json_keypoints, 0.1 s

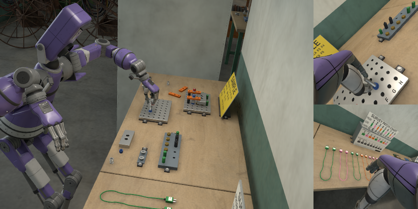R 375 -406 318, 0 0 -100, 92 -38 0, 96, tips 15 -12 123, 21 106 124, 4 106 125, -13 107 122. L 462 393 86, -1 0 -100, -99 13 1, 8, tips 15 -30 124, 15 -63 125, 6 -43 74, -10 -40 66. Base. Camera 939 -1139 954, -24 84 -48, 95 31 7
{"right": {"points": [374.6, -406.7, 438.5, 321.2, -384.1, 318.4, 428.4, -428.4, 318.5], "thumb": [15.0, -12.1, 123.1], "index": [21.1, 105.7, 124.2], "middle": [4.0, 106.3, 125.3], "ring": [-12.5, 106.7, 121.6]}, "left": {"points": [463.1, 392.9, 205.8, 448.6, 394.7, 85.9, 476.0, 391.2, 85.7], "thumb": [14.8, -30.5, 124.2], "index": [15.5, -63.1, 125.2], "middle": [6.4, -43.1, 73.6], "ring": [-9.8, -40.1, 65.7]}, "base": [0.0, 0.0, 0.000]}

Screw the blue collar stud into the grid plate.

{"right": {"points": [374.7, -406.8, 438.4, 321.4, -384.1, 318.4, 428.5, -428.5, 318.4], "thumb": [14.9, -12.0, 123.1]}, "left": {"points": [464.4, 393.3, 205.3, 450.3, 390.3, 85.4, 477.3, 397.0, 85.3], "thumb": [14.6, -30.3, 124.2], "index": [15.1, -62.2, 125.1], "middle": [6.4, -43.2, 73.8], "ring": [-9.8, -40.0, 65.8]}}
